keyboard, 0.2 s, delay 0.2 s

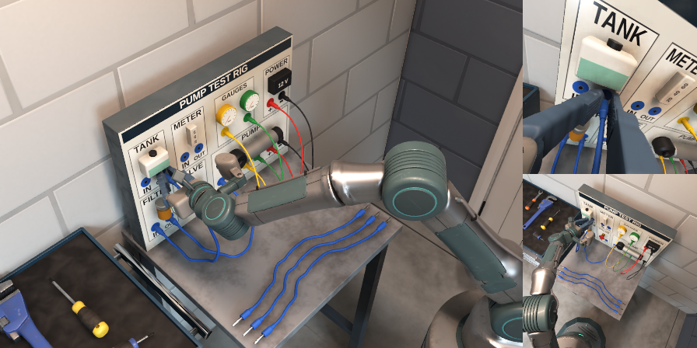R -214 929 916, -58 28 77, 77 -13 63, 12. Base. Camera 2057, 0 71 70, 100 0 0

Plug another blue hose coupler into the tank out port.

> a1 w1 i4 q1 j3 x12
